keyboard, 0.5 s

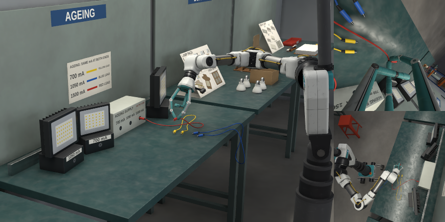R 56 698 2117, -28 78 -57, -35 -63 -69, 34, tips 0 53 154, 8 2 199, -8 3 199. Base. Camera 811, 0 30 95, 100 -1 0

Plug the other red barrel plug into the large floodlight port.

> d3 f2 w18 e3 z12
